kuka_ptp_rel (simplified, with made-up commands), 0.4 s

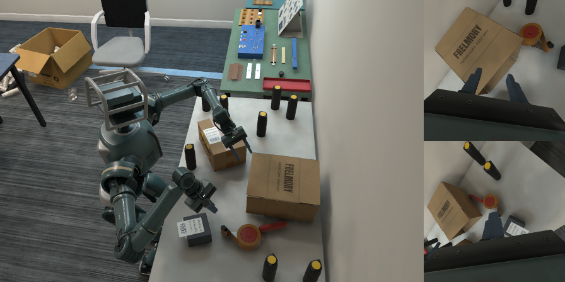R joints 110 74 -71 115 -88 103 81, 421 -349 383, 45 -2 -89, -59 -76 -28, 0. L joints 96 28 -82 100 -106 68 -1, 543 7 284, 49 -37 -79, -86 -33 -38, 54. Torso joints 350. Base. Camera 489 -1031 1496, -6 68 -73, 100 5 -4

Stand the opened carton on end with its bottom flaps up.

R: PTP_REL {A1 -0.02, A2 -0.05, A3 -0.02, A4 -0.06, A5 -0.03, A6 -0.01, A7 -0.02}
L: PTP_REL {A1 -1.11, A2 -3.83, A3 -14.01, A4 9.47, A5 -34.24, A6 1.24, A7 1.67}
